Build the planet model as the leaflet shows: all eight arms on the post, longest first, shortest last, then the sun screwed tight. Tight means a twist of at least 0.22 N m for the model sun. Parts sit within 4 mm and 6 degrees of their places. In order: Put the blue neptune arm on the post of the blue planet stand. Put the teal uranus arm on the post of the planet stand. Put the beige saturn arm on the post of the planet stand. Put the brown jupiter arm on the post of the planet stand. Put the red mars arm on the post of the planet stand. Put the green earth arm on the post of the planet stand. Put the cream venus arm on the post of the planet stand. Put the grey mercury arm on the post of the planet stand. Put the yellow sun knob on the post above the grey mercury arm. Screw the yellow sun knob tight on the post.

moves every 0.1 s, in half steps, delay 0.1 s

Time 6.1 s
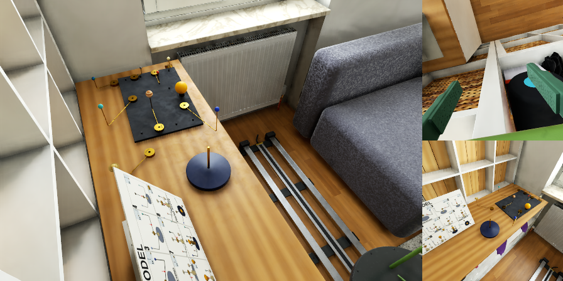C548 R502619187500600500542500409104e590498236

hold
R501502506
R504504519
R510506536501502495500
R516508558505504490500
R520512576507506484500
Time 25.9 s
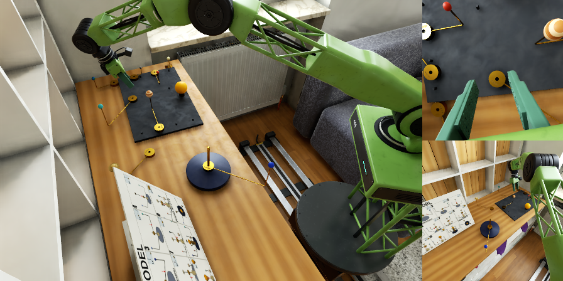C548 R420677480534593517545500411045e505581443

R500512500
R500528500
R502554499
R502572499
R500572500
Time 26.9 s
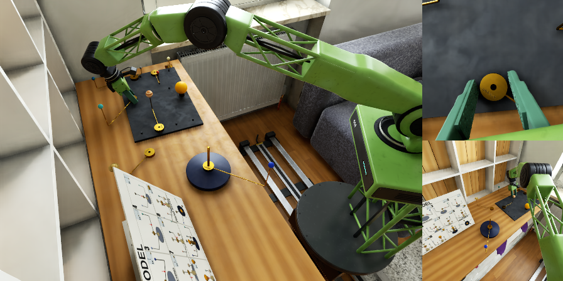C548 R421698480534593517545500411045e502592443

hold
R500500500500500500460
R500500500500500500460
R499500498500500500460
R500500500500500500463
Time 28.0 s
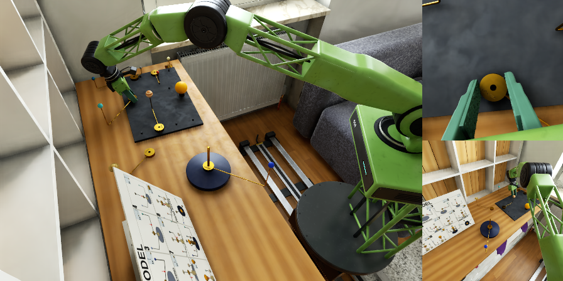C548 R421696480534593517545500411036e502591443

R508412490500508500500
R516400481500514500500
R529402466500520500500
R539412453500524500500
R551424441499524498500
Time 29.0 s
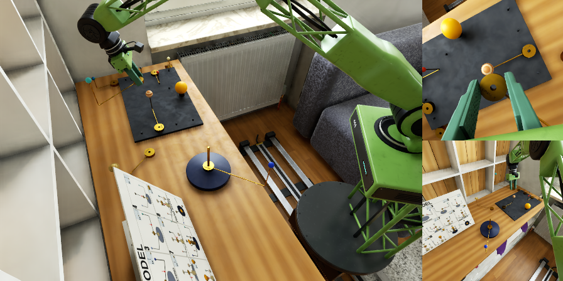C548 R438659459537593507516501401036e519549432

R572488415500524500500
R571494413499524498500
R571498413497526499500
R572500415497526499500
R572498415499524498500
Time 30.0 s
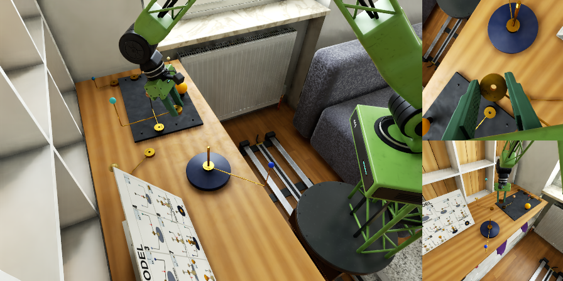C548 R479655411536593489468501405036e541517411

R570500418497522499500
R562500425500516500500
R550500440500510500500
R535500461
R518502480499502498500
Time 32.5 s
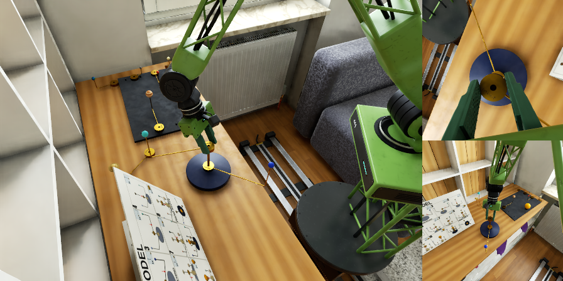C548 R504669384533593482452500413036e545513398

R500572500
R500574500
R500566500
R500544500
R500528500
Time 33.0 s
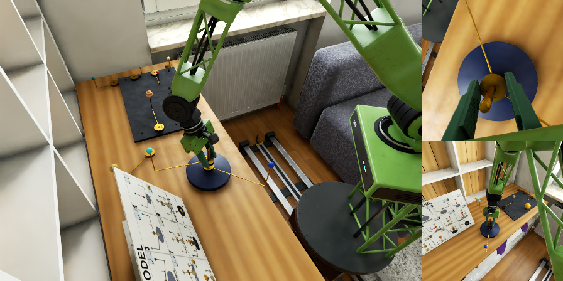C548 R504687384534592482452501413036e534525398

hold
R500502500
hold
hold
R500500500500500500514
R500500500500500500509
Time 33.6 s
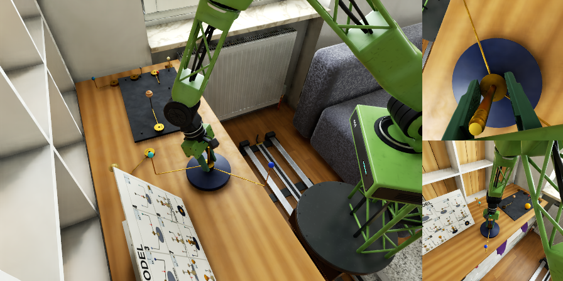C548 R504691384533593482452500412036e532527397

hold
hold
hold
hold
R500488500
R500472500
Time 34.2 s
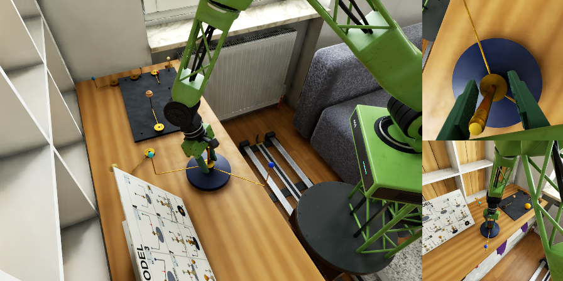C548 R504691384533593482452500412045e532527397

R498444501501502502500
R495422503502508503500
R484408505504518507500
R468404510505526509500
R448412517508530509500
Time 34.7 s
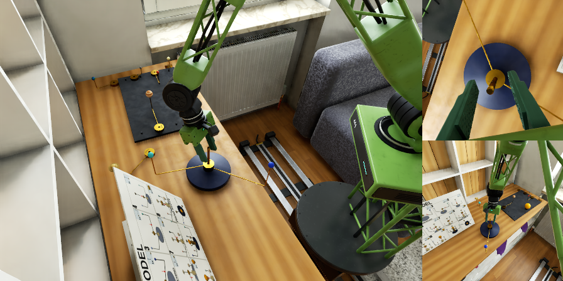C548 R502674385529594482446500416045e543516398

R429426526509532511500
R414450531509534511500
R402468535511534510500
R394488538512532509500
R394502538513532511500
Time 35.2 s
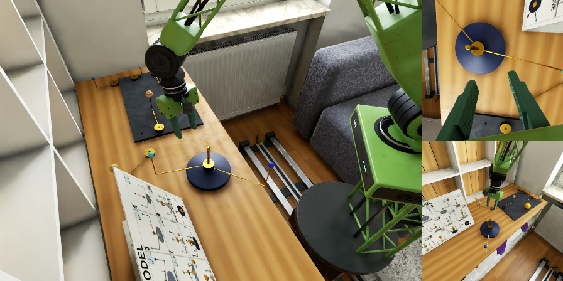C548 R482657392515597483423501437045e550509403

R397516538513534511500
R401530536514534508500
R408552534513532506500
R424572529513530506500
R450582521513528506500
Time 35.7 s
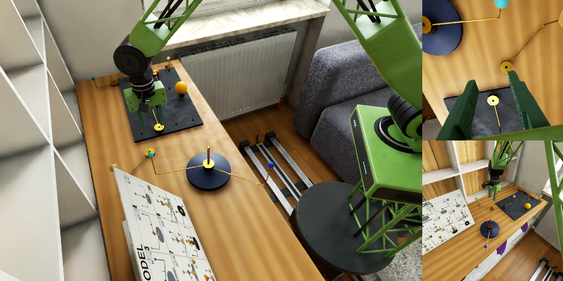C548 R455662402504600492407501464045e537521405

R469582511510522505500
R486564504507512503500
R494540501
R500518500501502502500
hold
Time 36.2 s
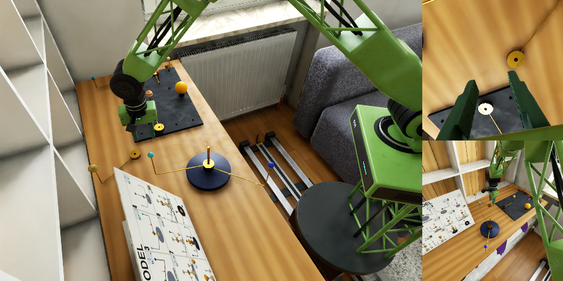C548 R447680406501600499402501479045e527533405

hold
hold
R487500498500502500500
R471500494500506500500
R448502491500510500500
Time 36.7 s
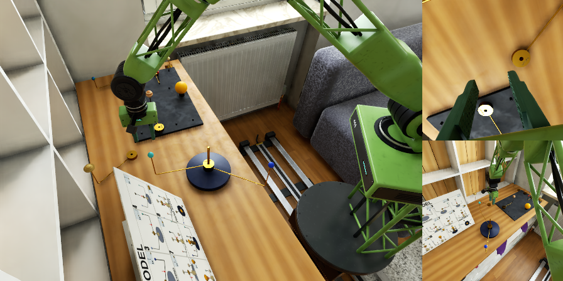C548 R446681405500600499402500481045e526534405

R433500489500514500500
R441502491500512500500
R461502493500508500500
R482498497
hold
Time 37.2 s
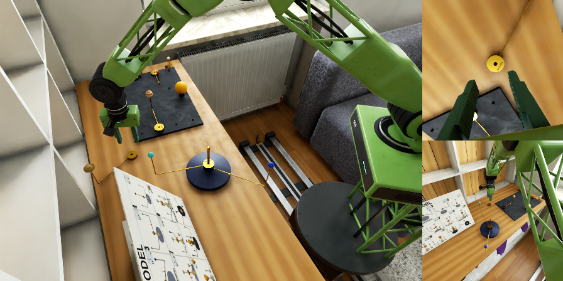C548 R432681403501600499400501491045e520543403

hold
hold
R500514500
R500530500
R500554500
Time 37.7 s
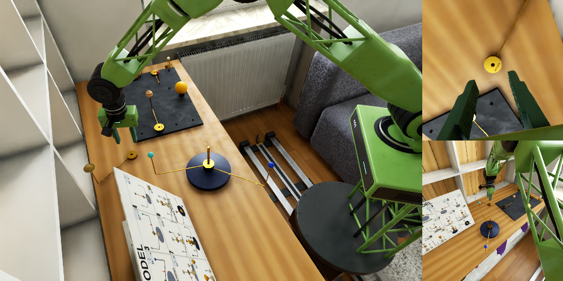C548 R431681403500600499400500491045e519544403

R500570500
R500574500
R500560500
R501542502
R500526500
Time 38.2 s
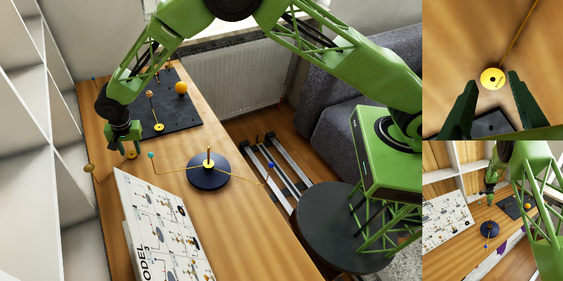C548 R431697403501600499400501491045e513553403

R500514500
hold
hold
hold
R500500500500500500460
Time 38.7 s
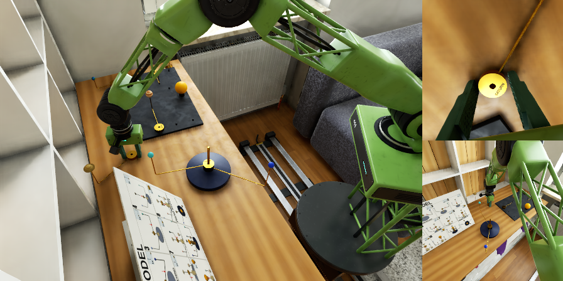C548 R431702403500600499400500491045e512556403

R500500500500500500460
R500500500500500500460
R500500500500500500463
hold
hold
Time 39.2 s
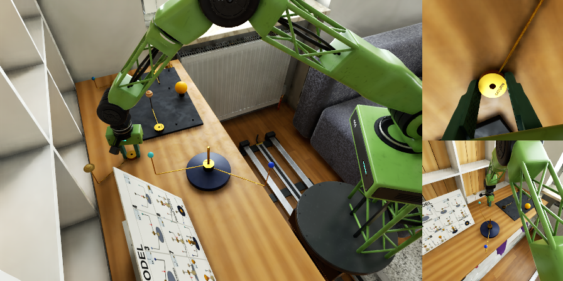C548 R431702403500600499400500491037e512556403

R500494500
R500482500
R500460500
R502436499500498500500
R504416500500492500500
R506404499500482500500
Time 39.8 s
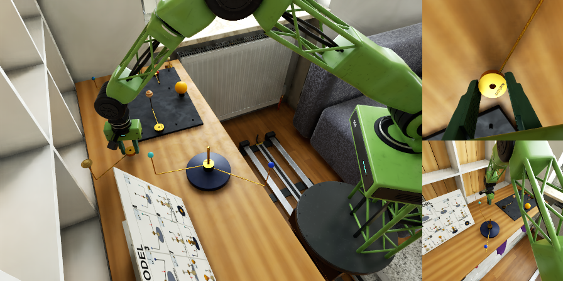C548 R431694403500600500400500490036e515551403

R511398498500476500500
R519398496500474500500
R529400494500472500500
R539406491502470499500
R553412487502470499500
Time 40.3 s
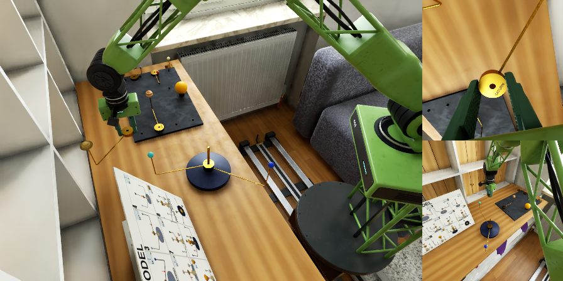C548 R436667402500600500405500469036e527533402

R565424484499472498500
R576438483499472498500
R586454481499472498500
R596470477500472500500
R601484477500472500500
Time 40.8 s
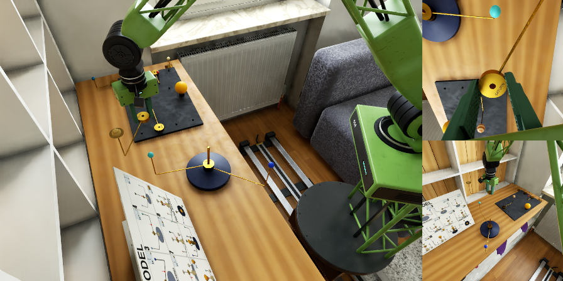C548 R454648398500600500417500444036e545513400

R599496475501472497500
R601502477501472497500
R601508477499472498500
R601512477499470498500
R590522479499474498500
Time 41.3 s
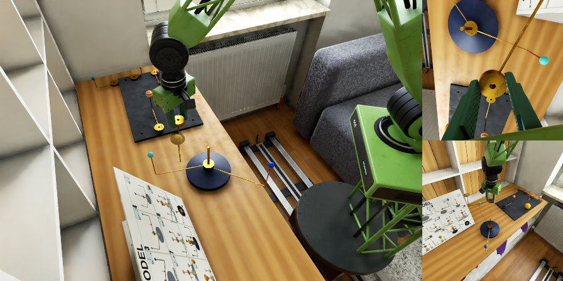C548 R479647392500600500433500426036e561500396

R578532482500480500500
R556536488500488500500
R530532491
R511520498499498498500
R502508499
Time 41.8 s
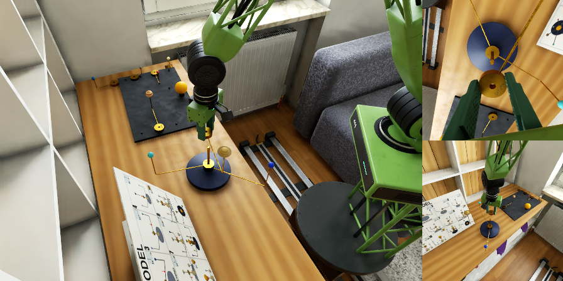C548 R500655387500600500448500414036e566497393

R500500500
hold
hold
R503510498
R506522494
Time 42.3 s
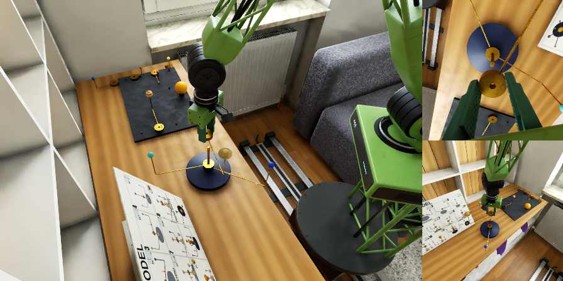C548 R500656387500600500449500414036e565498393

R508530493
R508532493
R502530496
R500524500
R500518500
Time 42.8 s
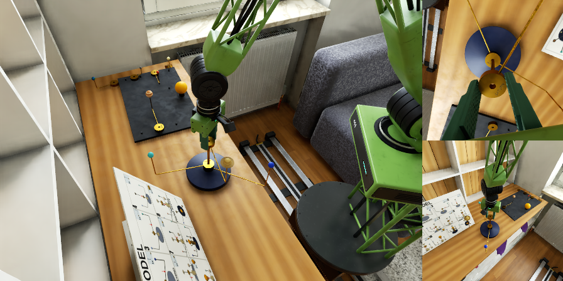C548 R501664385500600500449500414036e560501392

R502514499
R500514500
R500512500
R500508500
hold
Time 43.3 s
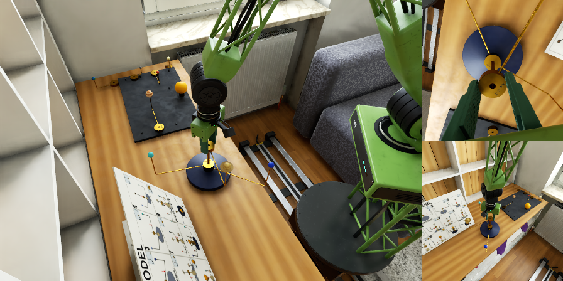C548 R501668385500600500449500414036e557504391

hold
hold
R500516500
R500534500
R500554500
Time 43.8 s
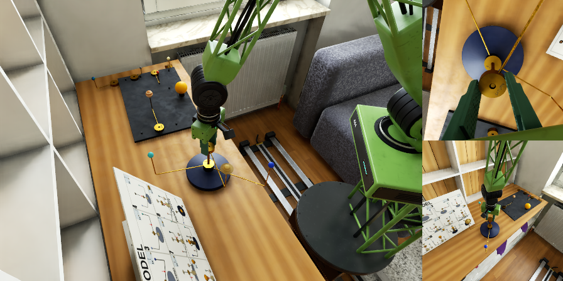C548 R501671385500600500449500414036e556505391

R500564500
R500564500
R500556500
R500538500
R500524500
